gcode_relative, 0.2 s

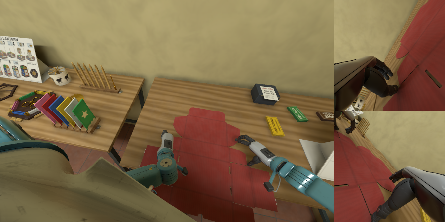R 523 -137 34, 25 28 -93, 61 70 37, 96, tips 16 -12 123, 21 106 124, 4 106 125. L 378 213 23, 22 42 -88, -87 -32 -37, 28, tips 16 -26 124, 21 -70 125, 4 -69 125. Base. Head 30 50. Camera 112 39 648, 55 32 -77, 51 -86 0

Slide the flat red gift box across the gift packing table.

T2 G91 G1 X0.0 Y0.0 Z0.0 A0.0 B0.0 C0.0 S45.0
T2 M100 (thumb) -0.7 1.1 -0.4
